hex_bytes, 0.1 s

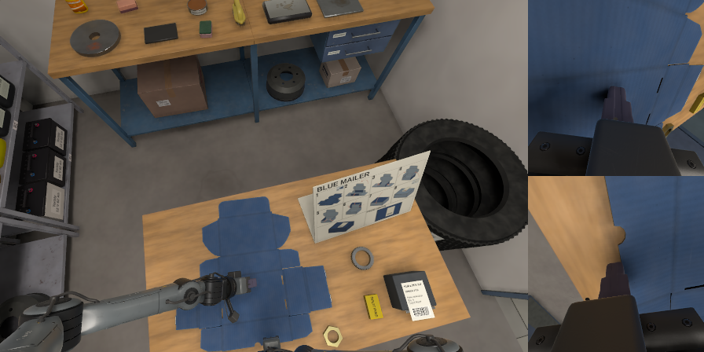R 27 957 -234, 0 100 -1, -12 1 99, 0. L -41 979 -38, 57 82 7, 81 -58 9, 0. Base. Camera 997, 0 93 36, 100 0 0

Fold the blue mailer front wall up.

7F984479E800800800FFF8008008008018067F4FF7800800800
